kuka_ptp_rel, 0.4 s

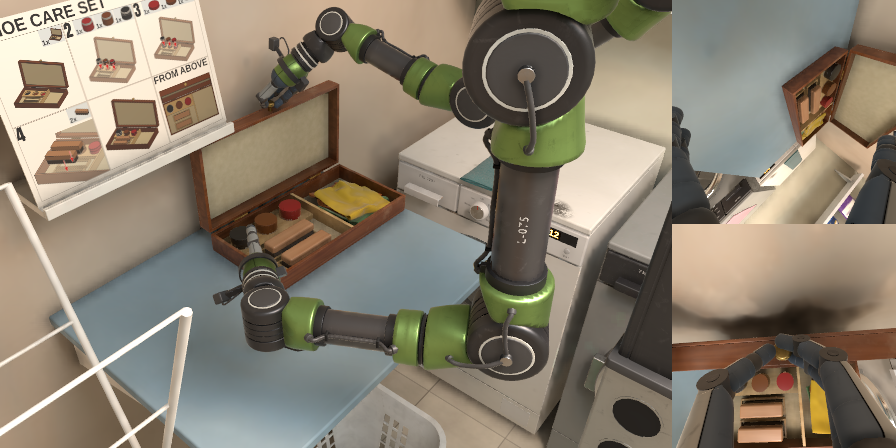R joints -4 38 67 40 -69 78, 821 -114 1183, 62 -1 -78, -2 -100 0, 6, tips 0 -18 144, 12 -1 144, -12 11 147. L joints 26 -11 97 85 -63 103, 505 213 1031, 45 -54 -71, 69 -29 66, 126, tips 0 103 127, 12 -101 129, -12 -100 130. Torso joints 839. Base. Camera -179 808 1815, 53 -61 -59, -75 -66 -1

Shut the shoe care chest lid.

R: PTP_REL {A1 -0.06, A2 -1.71, A3 3.07, A4 -0.35, A5 -1.02, A6 0.98}
R: GRIP(0.0)
